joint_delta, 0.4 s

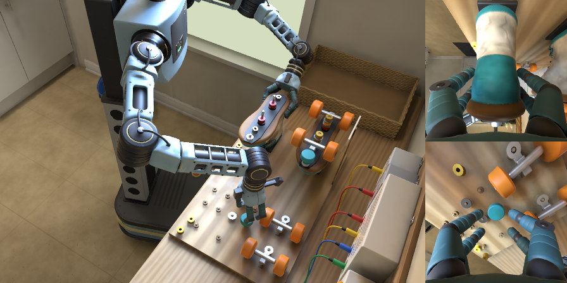R joints 67 81 -83 98 -96 75 -103, 426 -442 100, -1 0 -100, 51 -86 0, 40, tips 19 -28 131, 19 28 131, -19 28 131, -19 -28 131. L joints 67 26 -82 76 -55 61 12, 466 -52 155, -28 -77 -57, 94 -34 0, 66, tips 19 41 131, 19 -41 131, -19 -42 131, -19 42 131. Torso joints 719. Base. Camera 418 -1084 1118, -11 65 -75, 98 19 2

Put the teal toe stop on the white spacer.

R474487487482490457504500t500500500i500500500m500500500r500499500 L500500500500500500500485t500471494i500544488m500544488r500456488 B500500500
